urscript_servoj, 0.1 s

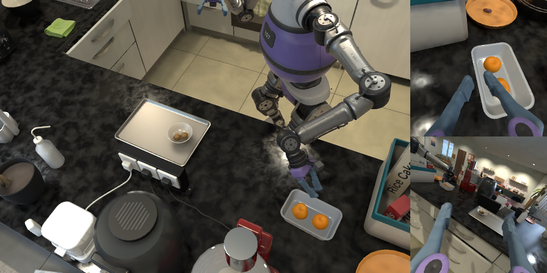R joints 13 19 1 138 -98 70 -30, 393 -107 293, 37 92 -7, 92 -36 12, 100. L joints 75 91 -91 90 -129 92 136, 312 752 101, -26 63 -73, 77 59 23, 22. Torso joints 253. Camera 735 1185 1232, -10 -57 -81, -95 30 -10
servoj([0.2320, 0.3332, 0.0245, 2.4060, -1.7153, 1.2295, -0.5192]) # right
rq_move(0) # right
servoj([1.3031, 1.5965, -1.5860, 1.5681, -2.2593, 1.6020, 2.3732]) # left
rq_move(199) # left
set_torso([0.253])

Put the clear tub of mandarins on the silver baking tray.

servoj([1.2928, 1.5961, -1.5928, 1.5512, -2.2509, 1.5736, 2.3938]) # left
